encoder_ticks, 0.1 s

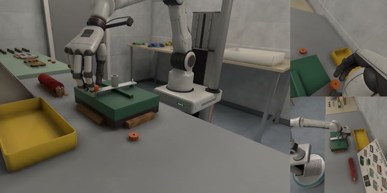R joints 0 15 92 13 51 -58, 694 91 940, -1 1 -100, 87 50 0, 43, tips 22 35 177, 34 98 178, 9 98 178, -14 57 93, -30 56 82. Torso joints 362. Camera 1016 686 1145, -65 -67 -35, -73 68 4
2045,2214,3100,2200,2623,1393,43,22,35,177,34,98,178,9,98,178,-14,57,93,-30,56,82,362

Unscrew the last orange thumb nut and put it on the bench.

2013,2182,3142,2101,2538,1636,43,22,35,177,33,99,178,9,98,178,-14,57,93,-30,56,84,362
